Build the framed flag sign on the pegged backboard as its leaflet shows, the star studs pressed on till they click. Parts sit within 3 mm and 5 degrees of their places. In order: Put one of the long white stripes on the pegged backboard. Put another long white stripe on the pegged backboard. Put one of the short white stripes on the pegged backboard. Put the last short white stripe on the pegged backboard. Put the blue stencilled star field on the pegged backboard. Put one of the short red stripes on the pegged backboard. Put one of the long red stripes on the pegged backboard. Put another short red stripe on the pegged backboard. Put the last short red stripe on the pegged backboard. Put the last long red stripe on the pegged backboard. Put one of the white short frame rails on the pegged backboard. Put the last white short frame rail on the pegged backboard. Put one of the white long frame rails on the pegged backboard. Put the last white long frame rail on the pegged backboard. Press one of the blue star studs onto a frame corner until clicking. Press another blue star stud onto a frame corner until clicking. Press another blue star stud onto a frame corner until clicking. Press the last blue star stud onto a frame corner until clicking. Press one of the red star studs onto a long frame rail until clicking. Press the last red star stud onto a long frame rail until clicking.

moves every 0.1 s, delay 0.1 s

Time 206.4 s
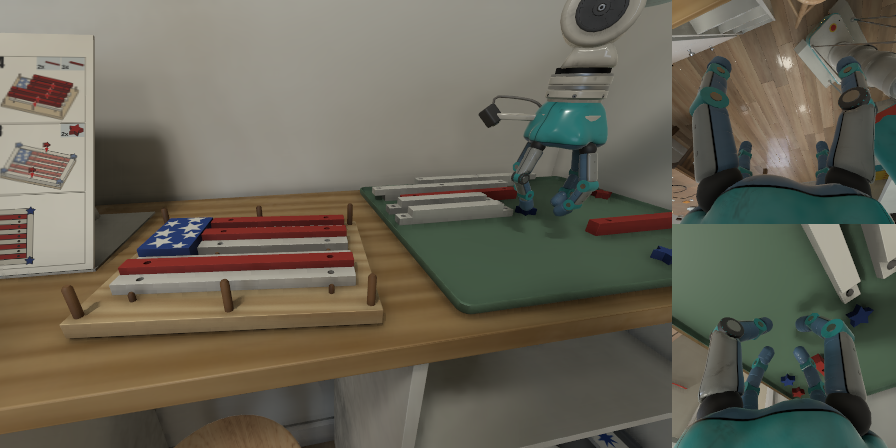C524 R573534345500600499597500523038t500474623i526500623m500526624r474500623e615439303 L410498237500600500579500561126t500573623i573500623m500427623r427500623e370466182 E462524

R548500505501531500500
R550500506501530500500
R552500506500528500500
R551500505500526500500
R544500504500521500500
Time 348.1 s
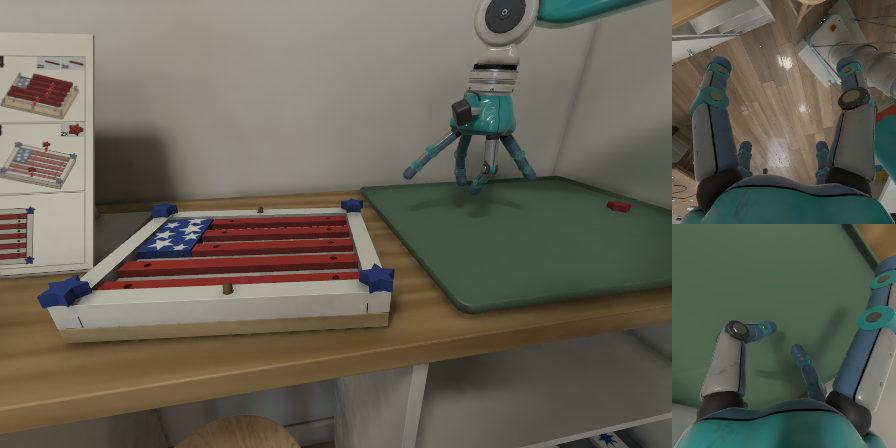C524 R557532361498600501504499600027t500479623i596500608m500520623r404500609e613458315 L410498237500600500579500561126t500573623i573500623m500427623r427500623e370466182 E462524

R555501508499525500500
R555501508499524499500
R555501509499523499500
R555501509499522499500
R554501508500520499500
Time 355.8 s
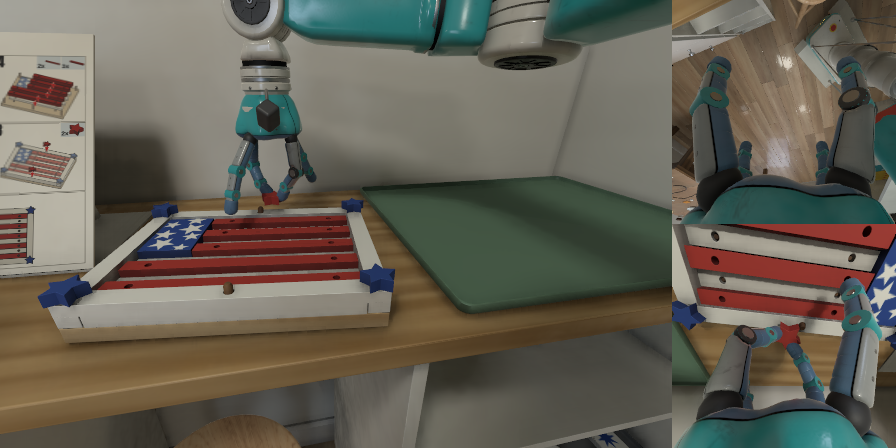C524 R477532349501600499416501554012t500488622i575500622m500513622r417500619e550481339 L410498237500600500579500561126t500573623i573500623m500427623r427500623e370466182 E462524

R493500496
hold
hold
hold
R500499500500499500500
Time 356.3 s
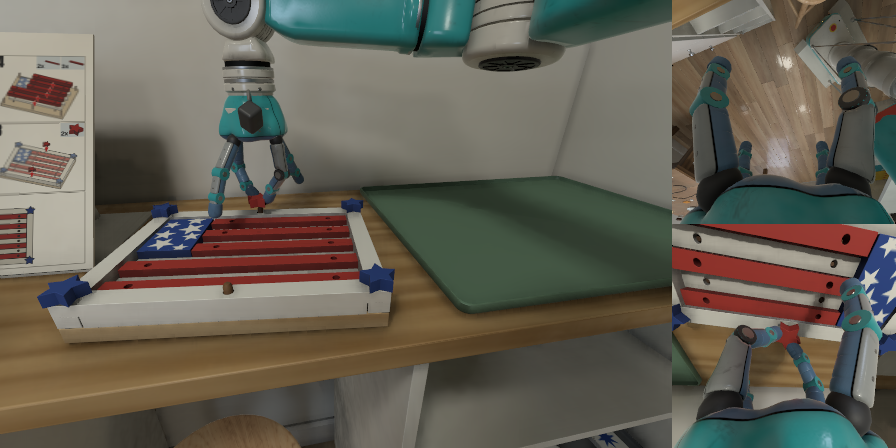C524 R474532348501600499415501553012t500488622i575500622m500513622r417500619e545481338 L410498237500600500579500561126t500573623i573500623m500427623r427500623e370466182 E462524

hold
R501500500t500523483i502500499m500468475r498500498
R501502500t500529475i501500500m500461463
R501504500t500530475m500461462r498500499
R501504499m500460461
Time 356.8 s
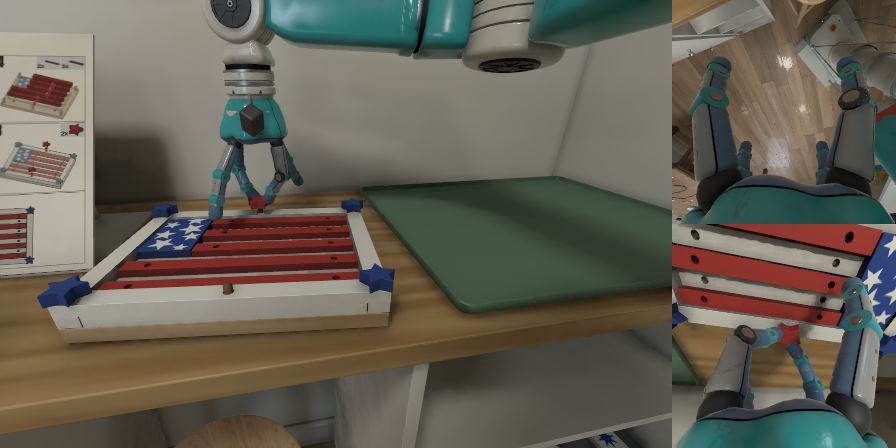C524 R474533348501600499414502552011t500489621i577500621m500513622r418500619e545481338 L410498237500600500579500561126t500573623i573500623m500427623r427500623e370466182 E462524

R501504499t500528476i499500500
R500504499r498500499
R500504499
R500505499
R499506499
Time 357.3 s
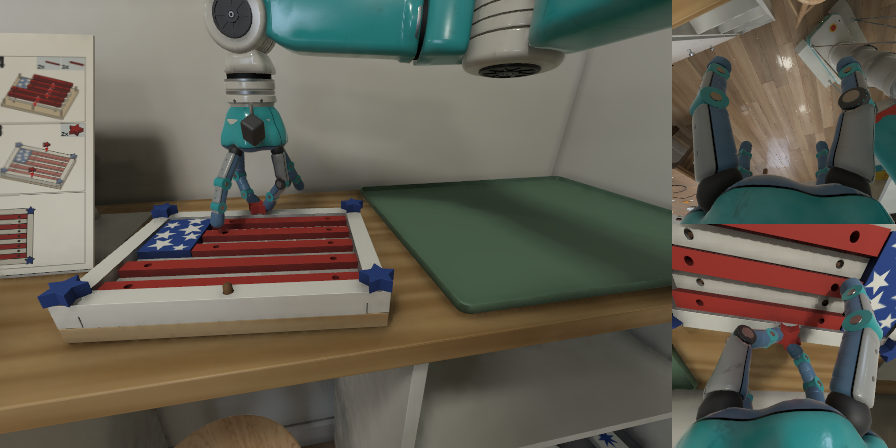C524 R474535348501600499415501552010t500490621i575500622m500513622r416500618e545483338 L410498237500600500579500561126t500573623i573500623m500427623r427500623e370466182 E462524

R499508499
R499508499
R499508499
R499508499499500499500
hold
hold
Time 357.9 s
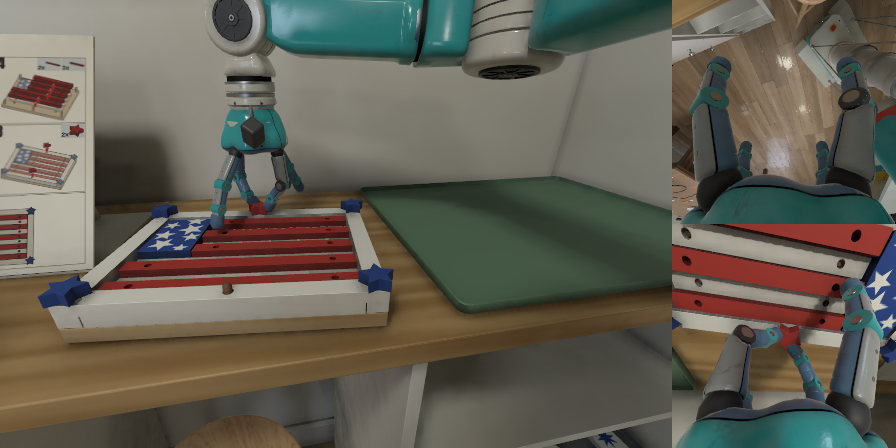C524 R474535348501600499415501552010t500489621i576500621m500513621r415500618e545483338 L410498237500600500579500561126t500573623i573500623m500427623r427500623e370466182 E462524

R500503499
R501499499t500523484m500467474
Rt500508495m500487493
Rt500499500m500501500
Rt500498500m500502500
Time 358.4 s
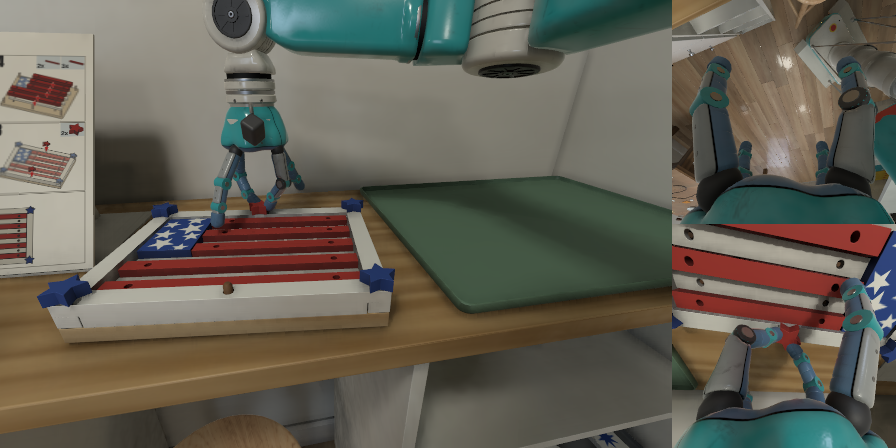C524 R474535348501600498415502552012t500488621i576500621m500513622r415500618e545483338 L410498237500600500579500561126t500573623i573500623m500427623r427500623e370466182 E462524

R501500499t500497500m500503500
hold
Rt500498500i501500499m500502500r499500499
hold
R501497500
R501490500t500498500i508500496m500502500r494500496
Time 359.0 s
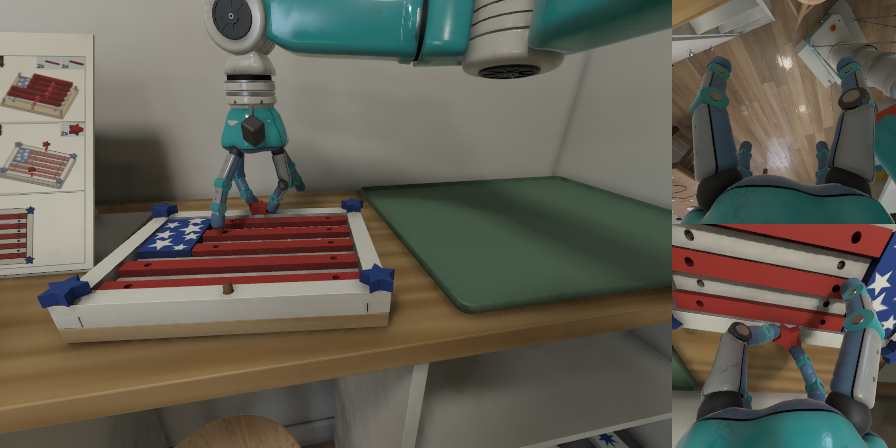C524 R474535348502600498415502552020t500484621i576500621m500517622r415500618e545483338 L410498237500600500579500561126t500573623i573500623m500427623r427500623e370466182 E462524

R504483499500501500500t500497501i514500492m500502501r492500494
R515483497500502500500t500496501m500502501r492500493
R529487496500504501500t500497501i509500494m500502501e529490505
R542492495500507500500t500498501i508500494r494500495e542493504
R550497494499508500500i507500495e550496501
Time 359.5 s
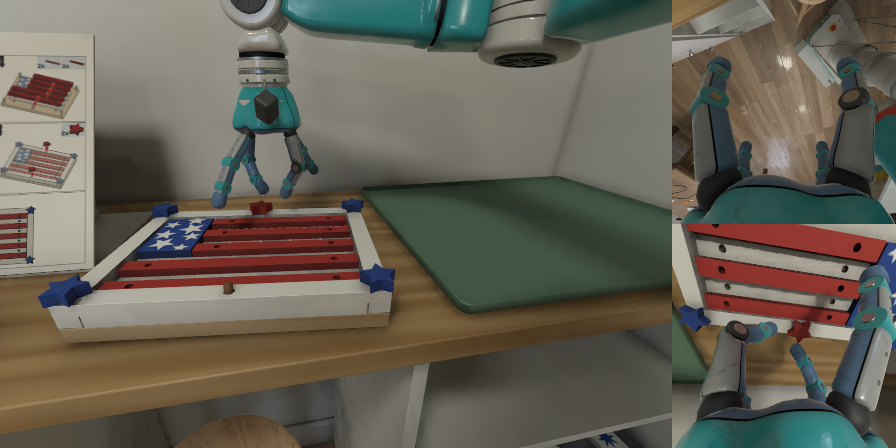C524 R481529347501600498416502555026t500481622i589500614m500520623r409500613e552479339 L410498237500600500579500561126t500573623i573500623m500427623r427500623e370466182 E462524

R553500493499509500500r494500495
R554501493499511500500r498500498
R554501493500512500500
R553502493500512500500
R553502494499512500500
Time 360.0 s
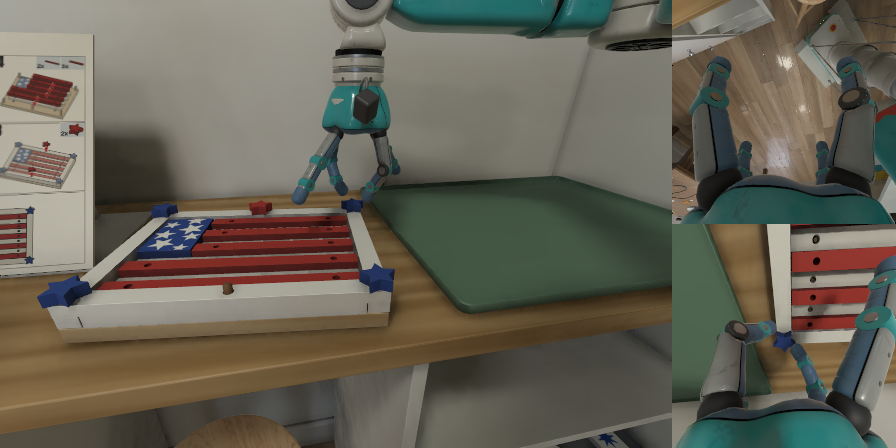C524 R509530343500600498428502570027t500480623i596500609m500520623r404500609e581476336 L410498237500600500579500561126t500573623i573500623m500427623r427500623e370466182 E462524

R553502494499513499500
R553502494499514499500
R553501494499514500500
R554501494499514500500
R553502493500514500500
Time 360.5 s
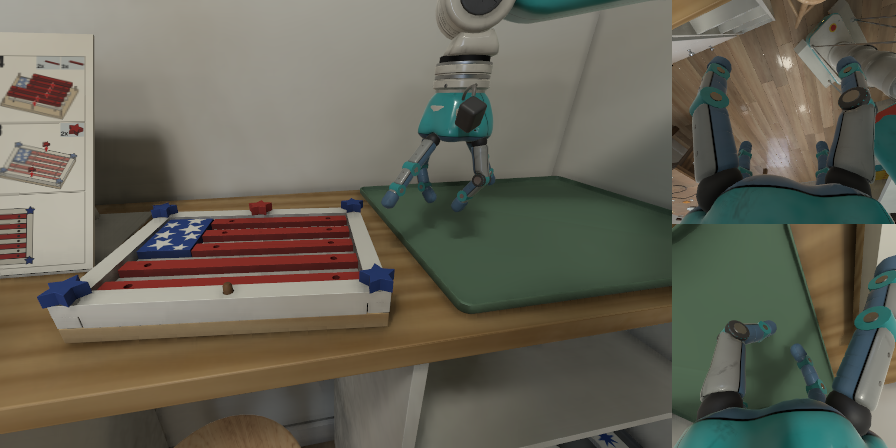C524 R538531340500600496448503585027t500480623i596500609m500520623r404500609e607464323 L410498237500600500579500561126t500573623i573500623m500427623r427500623e370466182 E462524

R553502494500514499500
R553501494499514499500
R553501494499513500500
R554502494500513500500
R554502494500513499500
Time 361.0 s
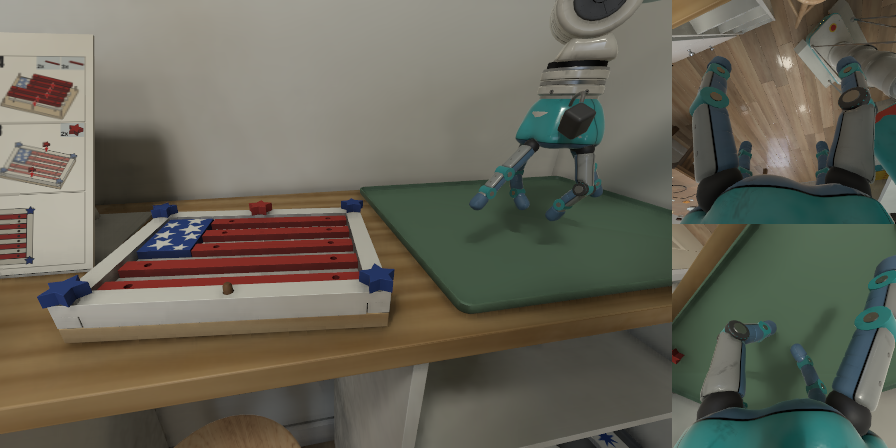C524 R567533336499600495472504596027t500480623i596500609m500520623r404500609e618442302 L410498237500600500579500561126t500573623i573500623m500427623r427500623e370466182 E462524

R554502494499512499500e502479474
R554502494499512499500e502484477
R554501494500511499500e501487480
R554501493500510499500
R551502493500508500500
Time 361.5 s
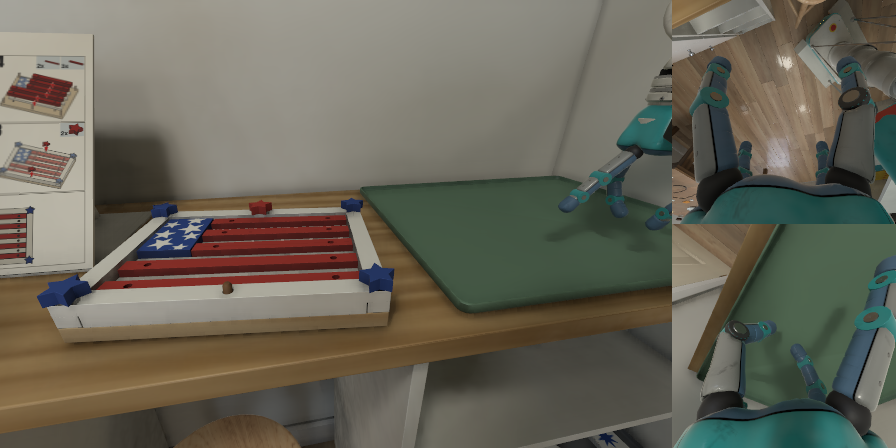C524 R599535333499600495497505600027t500480623i596500609m500520623r404500609e619429287 L410498237500600500579500561126t500573623i573500623m500427623r427500623e370466182 E462524

R544502495500506500500
R535501496500505499500
R524500497
R514499498500502499500
R507499499
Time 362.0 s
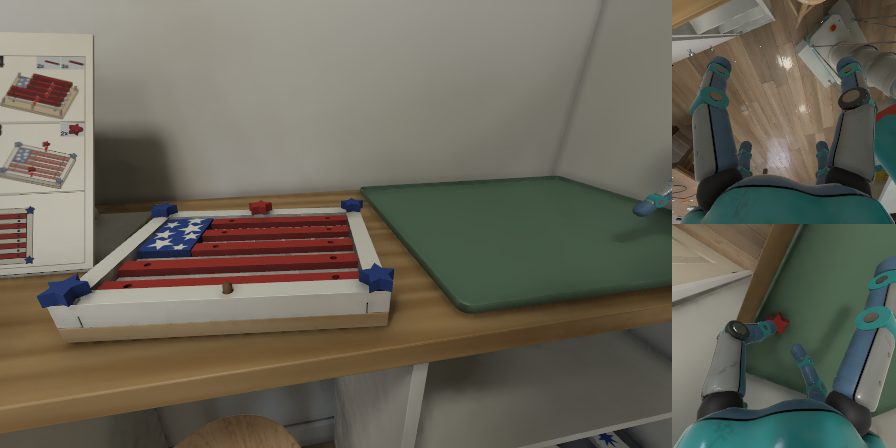C524 R617536330499600495506505600027t500480623i596500609m500520623r404500609e619429284 L410498237500600500579500561126t500573623i573500623m500427623r427500623e370466182 E462524

hold
hold
hold
hold
R497503498
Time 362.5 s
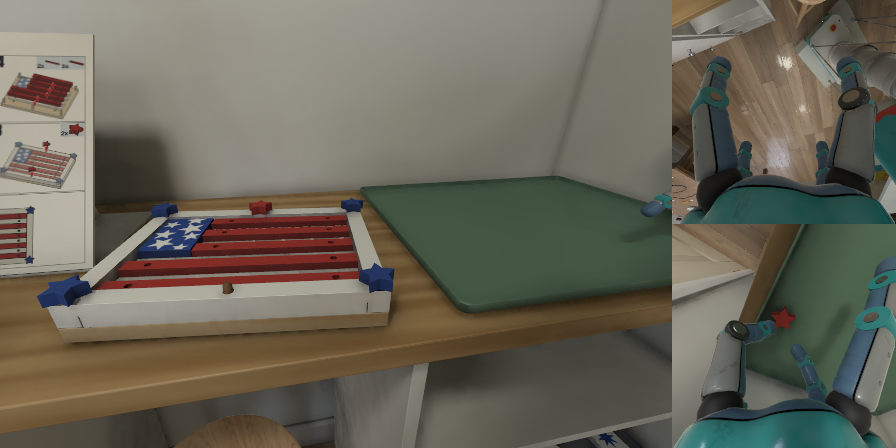C524 R619536330499600495508505600027t500480623i596500609m500520623r404500609e620429283 L410498237500600500579500561126t500573623i573500623m500427623r427500623e370466182 E462524

R495507496
R495512496
R496516497500499500500
R497516498
R499512499
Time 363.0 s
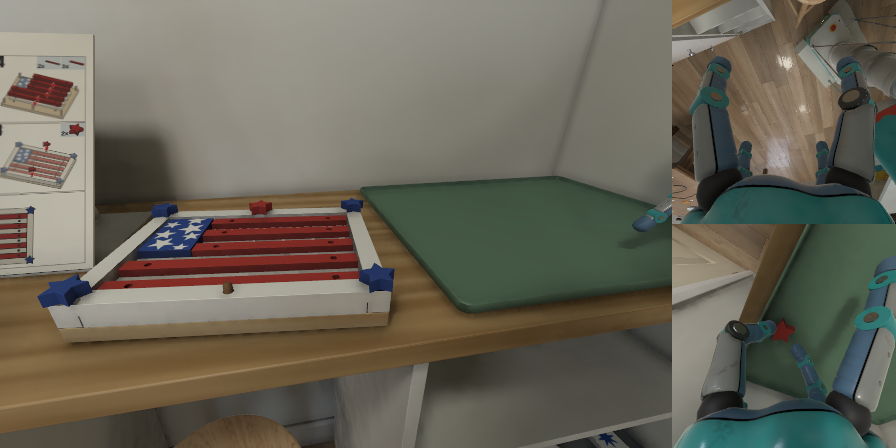C524 R616541329499600495507505600027t500480623i596500609m500520623r404500609e620431287 L410498237500600500579500561126t500573623i573500623m500427623r427500623e370466182 E462524

R500508499
R500504500
R500502500
hold
Rm500502501
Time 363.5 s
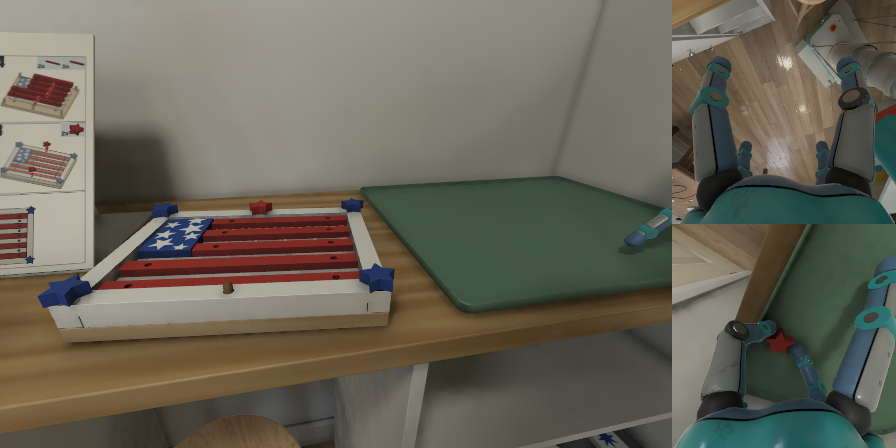C524 R616545329500600495507505600026t500480623i596500609m500519622r404500609e620433289 L410498237500600500579500561126t500573623i573500623m500427623r427500623e370466182 E462524

hold
R500500499m500503502
R500499499
R500498499m500503502
R500498499499500500500
Rm500503501
hold
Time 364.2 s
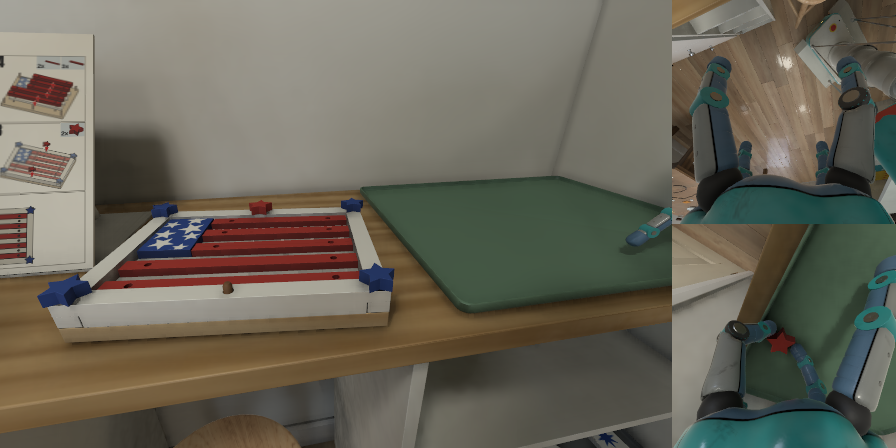C524 R616545328500600494507506600028t500480623i596500609m500521624r404500609e620432289 L410498237500600500579500561126t500573623i573500623m500427623r427500623e370466182 E462524

hold
Rt500505500m500495500
Rm500494500
Rt500505500
Rt500505500m500494499
Rt500508496i499500501m500488494r501500501
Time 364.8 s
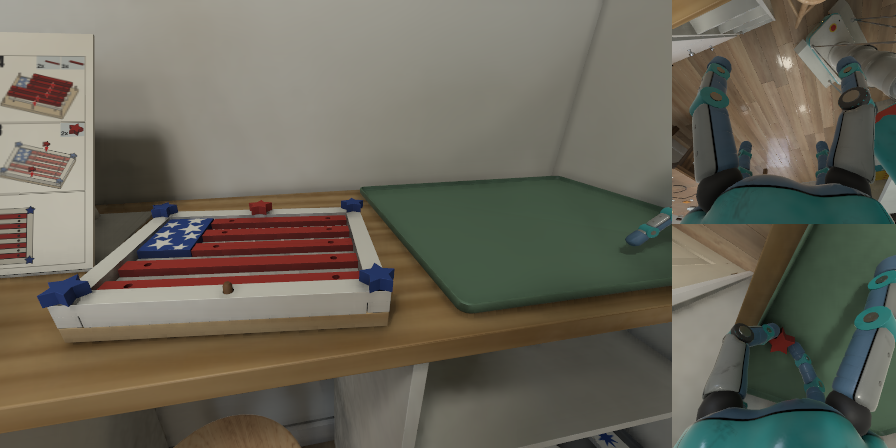C524 R616545328500600494507506600018t500485623i596500609m500516624r404500609e620432289 L410498237500600500579500561126t500573623i573500623m500427623r427500623e370466182 E462524

Rt500516491i495500504m500477486r505500504
Rt500518488m500473482
Rt500516490i495500504m500475484r505500504
Rt500517490i495500504m500475484r505500504
Ri495500504m500475483r505500504
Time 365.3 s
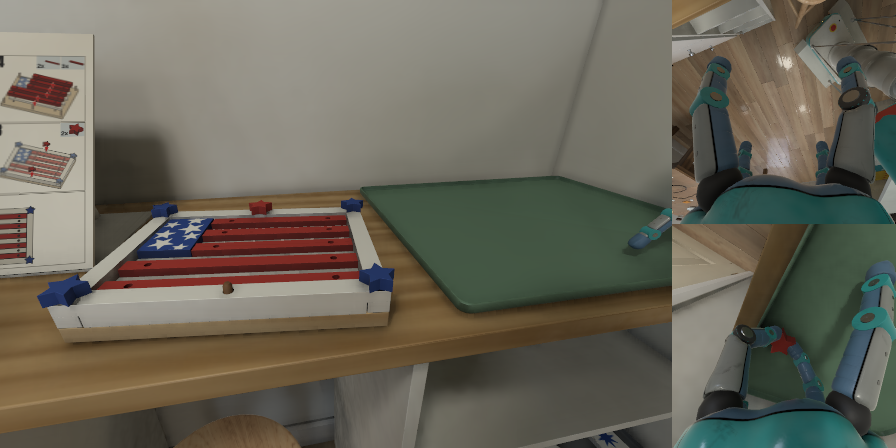C524 R616545328500600494507506600012t500488622i591500613m500513622r409500613e620432289 L410498237500600500579500561126t500573623i573500623m500427623r427500623e370466182 E462524

Ri494500504r506500504
R499494500i494500504r506500504
R497487499500499500500i494500504m500475484r506500504
R487483500500496500500i494500503m500476484r506500503
R472484501500493501500
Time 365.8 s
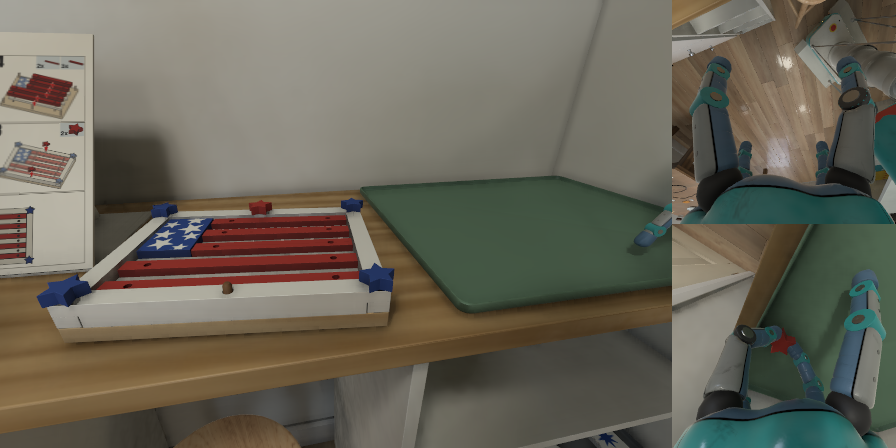C524 R613541329500600494504506600012t500488622i582500619m500513622r418500619e619430287 L410498237500600500579500561126t500573623i573500623m500427623r427500623e370466182 E462524

R459488502500491501500t500516490i496500502
R452491504500488500500i495500502r504500502
R448494505501485500500
R446495506501484501500
R446496506500483501500
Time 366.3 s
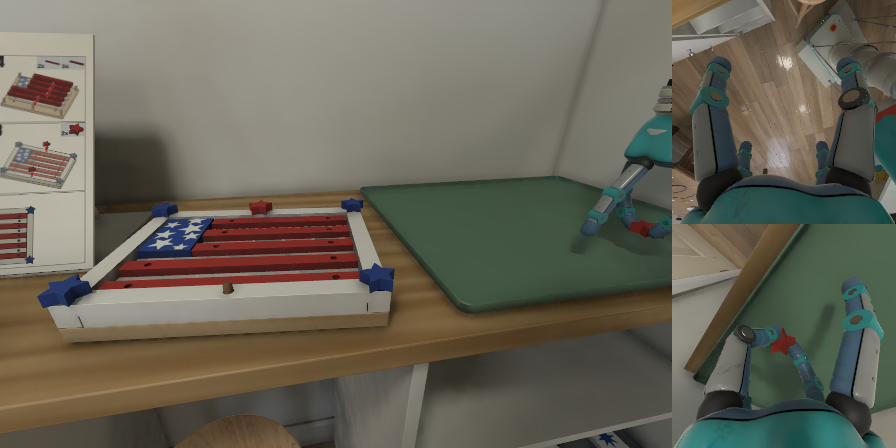C524 R588536331501600495480505598012t500488622i576500621m500513622r423500622e618432292 L410498237500600500579500561126t500573623i573500623m500427623r427500623e370466182 E462524

R446496505500482501500
R446496504500480501500
R447495502500479500500
R447495499500479500500
R447496496501479501500
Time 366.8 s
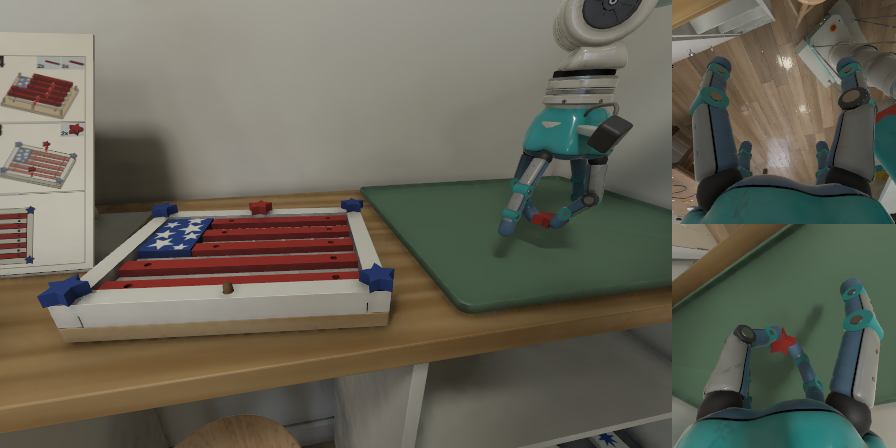C524 R561534333502600495448505586012t500488622i575500622m500513622r424500622e618444304 L410498237500600500579500561126t500573623i573500623m500427623r427500623e370466182 E462524

R447496493501479501500
R447495489500478500500e470541538
R448495486500478500500e463537536
R449496484500478500500e458534533
R450496480500478500500e454531529
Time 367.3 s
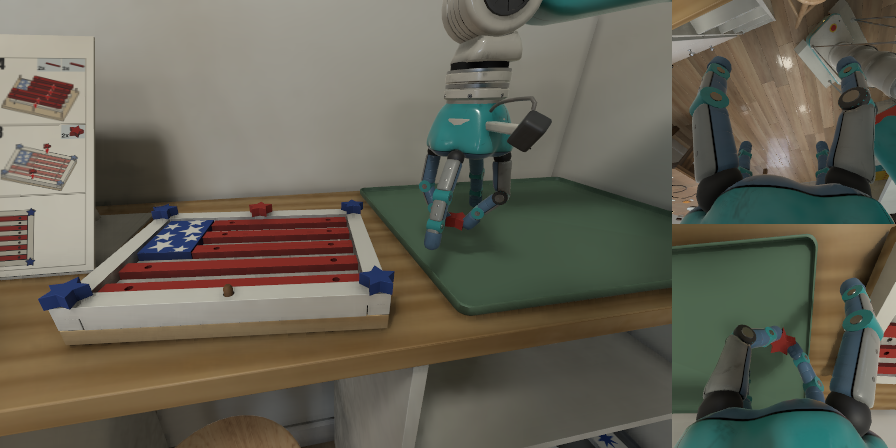C524 R533533328503600497418504558012t500488622i575500622m500513622r424500622e605467324 L410498237500600500579500561126t500573623i573500623m500427623r427500623e370466182 E462524

R452496477500479500500e449525525
R452495476499480500500
R453495474499481499500
R454495472500481500500
R455496471500482500500
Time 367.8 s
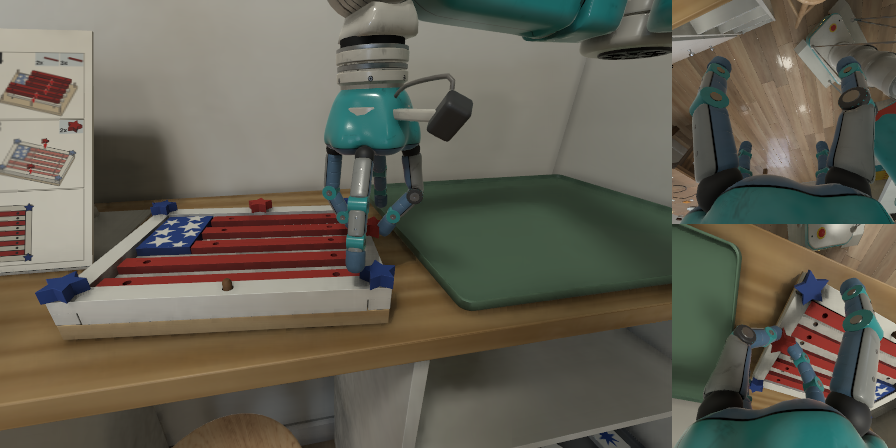C524 R506530316505600498403505522012t500488622i575500622m500513622r424500622e576478337 L410497237500600500579500561126t500573623i573500623m500427623r427500623e370465182 E462524

R455496472500484500500
R456497473500486500500
R460498476499489500500
R466500480499491500500
R476502487500494500500
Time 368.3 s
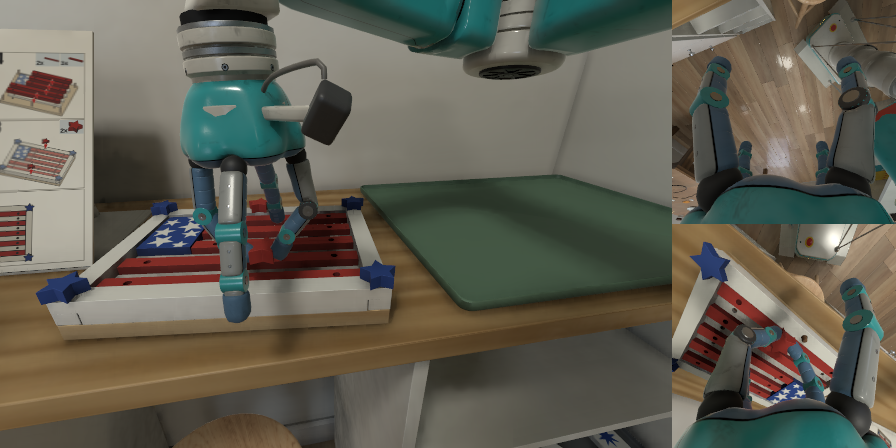C524 R483529302506600499400506496012t500488622i575500622m500513622r424500622e545483338 L410497237500600500579500561126t500573623i573500623m500427623r427500623e370465182 E462524

R486504493500497501500
R494504497
R499502499
hold
hold
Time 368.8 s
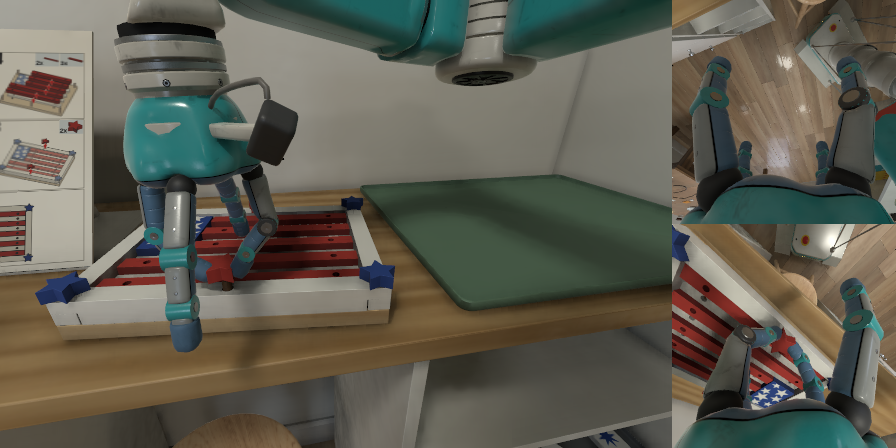C524 R477531300505600499401505491012t500488622i575500622m500513622r424500622e537485336 L410497237500600500579500561126t500573623i573500623m500427623r427500623e370465182 E462524

R501500500501500500500
R501501500
R501503499501500499500t500524482i501500500m500467473
R501504499t500529476m500461463
R501504500t500529475m500461461
R501504500i499500500m500460461
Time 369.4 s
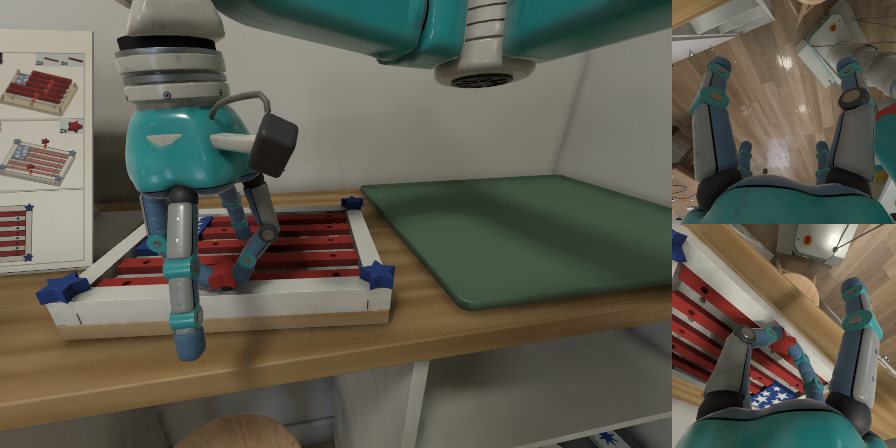C524 R477533300506600500401506491011t500489621i576500621m500513622r424500622e537485335 L410497237500600500579500561126t500573623i573500623m500427623r427500623e370465182 E462524

R501505500t500528477
R501506500
R501505500
R501507500
R501508501
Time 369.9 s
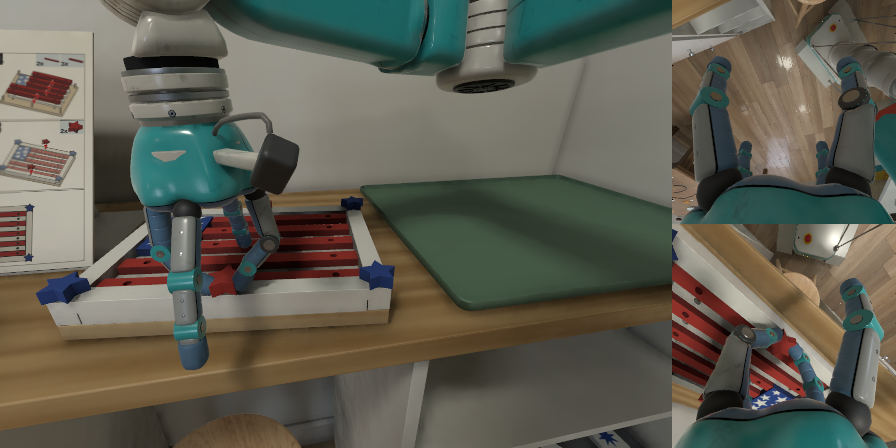C524 R477535300506600500401506491010t500489621i575500622m500513622r424500622e537486335 L410497237500600500579500561126t500573623i573500623m500427623r427500623e370465182 E462524

hold
hold
R502509501
R502511501
R502511501
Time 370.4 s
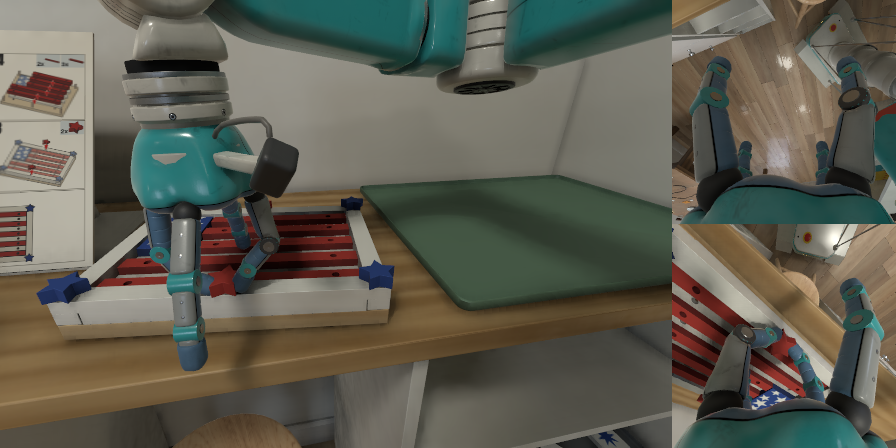C524 R477535300505600500401505491010t500488621i575500621m500512621r424500622e537487335 L410497237500600500579500561126t500573623i573500623m500427623r427500623e370466182 E462524

hold
hold
R502505500
R502500500t500523484m500468475
R501499500t500508495m500487493
Rt500499500m500499500
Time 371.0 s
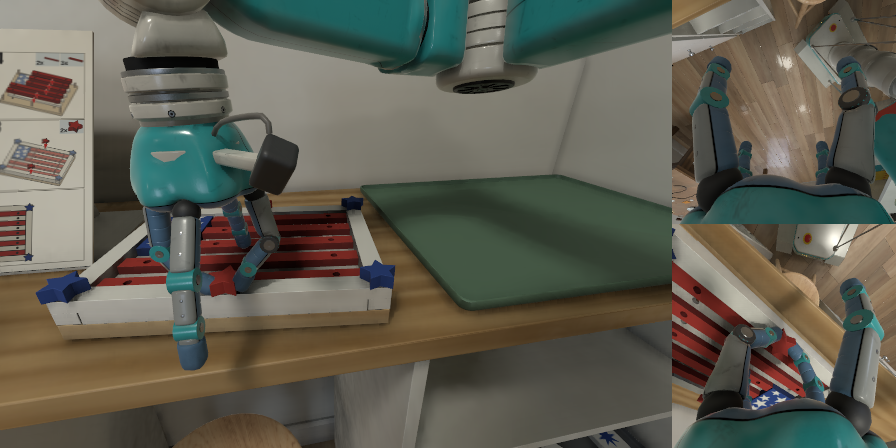C524 R477535300506600500401506491011t500488621i575500621m500512621r424500622e537486335 L410497237500600500579500561126t500573623i573500623m500427623r427500623e370465182 E462524

Rt500498500m500501500
Rt500497500m500502500
Rm500503500
Rt500497500i503500499m500503500r497500499
Rt500498500m500503500
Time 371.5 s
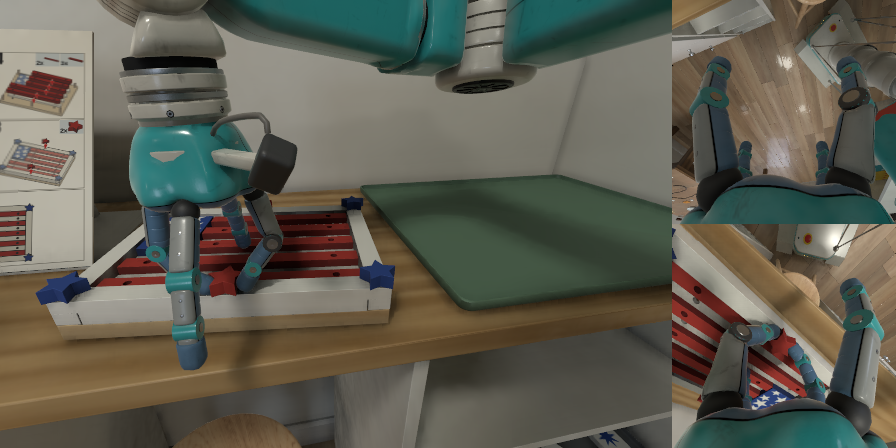C524 R477535300506600500401506491017t500484622i575500621m500515621r424500622e537486335 L410497237500600500579500561126t500573623i573500623m500427623r427500623e370465182 E462524

R501498499t500499500m500503501r498500499
R501491499m500503501
R501481500500501500500
R502468505500508500500t500499501i507500496m500502501r493500496e503474504
R502458511501515501500t500494501i511500493m500506501r489500493e507462506
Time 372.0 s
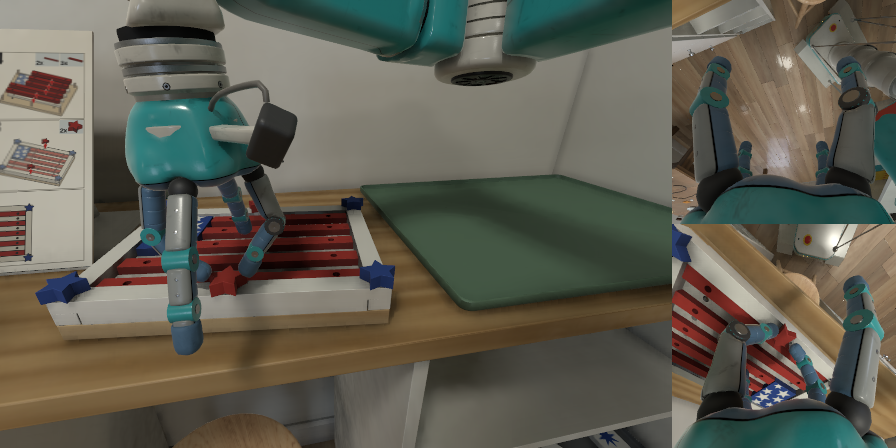C524 R477530300506600500400506493022t500483622i578500621m500518621r422500621e537485335 L410497237500600500579500561126t500573623i573500623m500427623r427500623e370466182 E462524

R504453516501522502500t500485501i513500492m500515501r489500493e510464505
R505453518500527502500t500478501i512500492m500522501r489500492e513471504
R505454520500528502500i508500494r491500493e516463503 Le500500499
R506456520500526502500t500489500i505500496e517463501
R505462516500520502500
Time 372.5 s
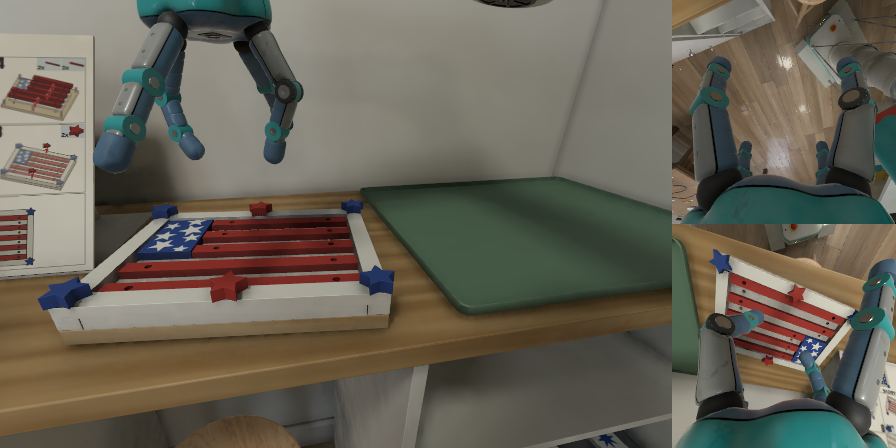C524 R479507310503600499408503538063t500461623i594500611m500538623r406500611e543467338 L410498237500600500579500561126t500573623i573500623m500427623r427500623e370467182 E462524

R504470513500514501500
R502479509500509500500r499500499
R502487505500504500500m500501500
hold
R501497500
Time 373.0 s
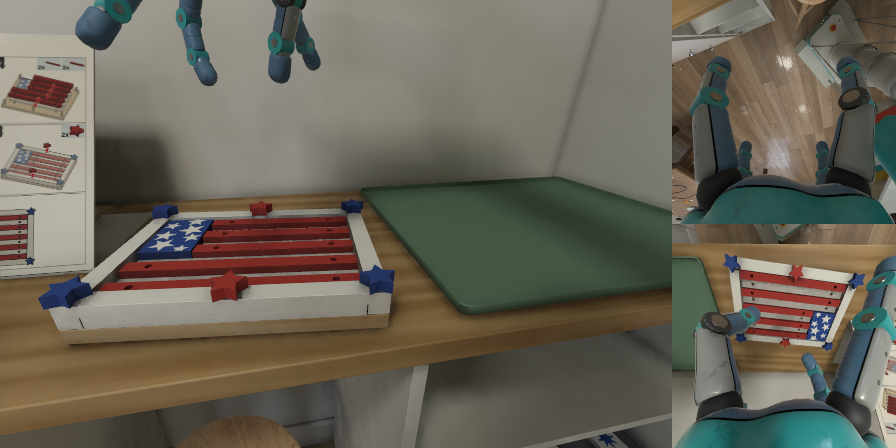C524 R481495316501600499417502555069t500459623i596500609m500541623r404500609e548457338 L410498237500600500579500561126t500573623i573500623m500427623r427500623e370466182 E462524

hold
R500499499500501500500
hold
hold
hold
hold
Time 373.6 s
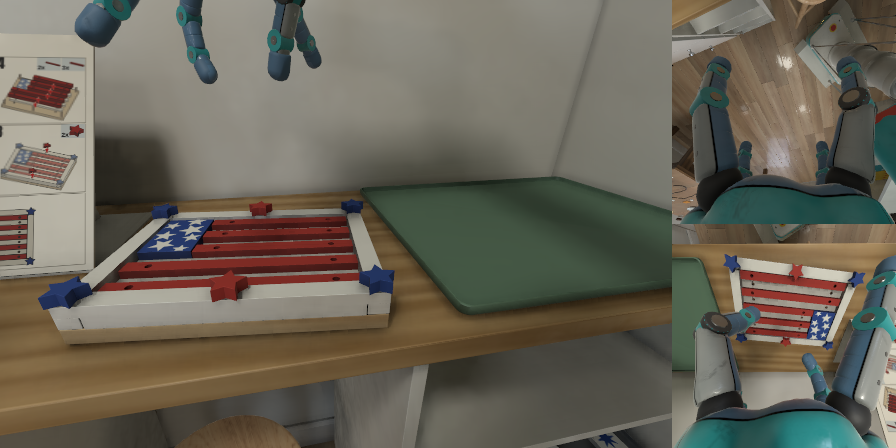C524 R481495316501600499417502556069t500459623i596500609m500541623r404500608e548457338 L410498237500600500579500561126t500573623i573500623m500427623r427500623e370466182 E462524

hold
hold
hold
hold
hold
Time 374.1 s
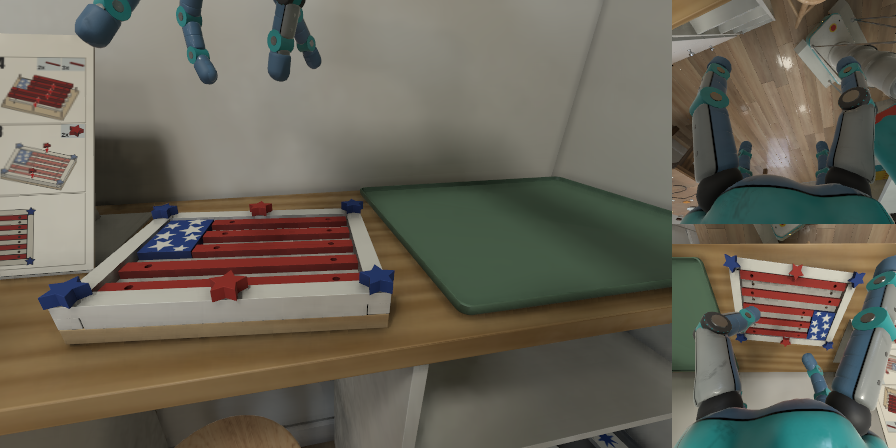C524 R481495316501600499417502556069t500459623i596500609m500541623r404500608e548457338 L410498237500600500579500561126t500573623i573500623m500427623r427500623e370466182 E462524

done
